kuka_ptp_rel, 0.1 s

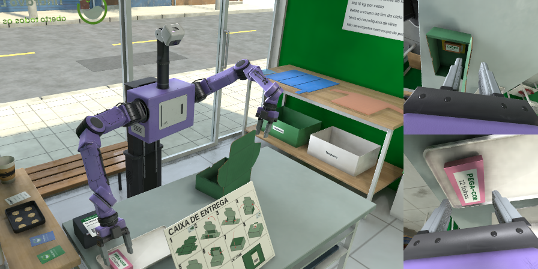R joints 127 69 18 61 -36 -50 -8, 541 -666 50, 40 -5 -91, 12 99 0, 80. L joints 131 36 52 82 -16 -92 -28, 561 175 256, -1 -26 -97, 100 4 -2, 34. Torso joints 763. Base. Camera 1353 -1212 1001, -58 69 -44, 75 66 5

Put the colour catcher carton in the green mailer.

R: PTP_REL {A1 -0.83, A2 -0.24, A3 0.31, A4 -0.34, A5 0.47, A6 0.30, A7 -0.39}
L: PTP_REL {A1 -0.04, A2 -0.03, A3 0.00, A4 -0.07, A5 0.02, A6 -0.02, A7 -0.03}
